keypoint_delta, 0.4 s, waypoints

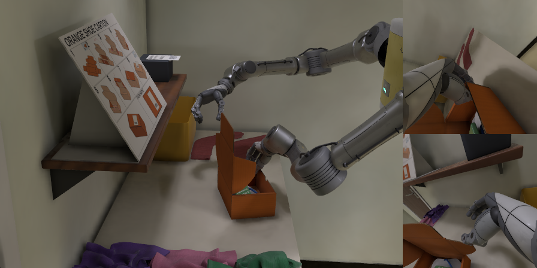R 35 550 1643, 3 62 -79, -100 0 -3, 47, tips 13 19 134, 25 82 135, 6 82 135, -11 84 131. L 193 739 1594, -42 90 13, -5 12 -99, 9, tips 16 -38 135, 25 -65 135, 7 -61 136, -11 -63 131. Base. Camera 803, 0 35 94, 100 -1 0

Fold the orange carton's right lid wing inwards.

R500500500504500500495500500t500500500r500501500 L500500500500500508499502491t504466484i497519492m499512493r500509499 B500500500
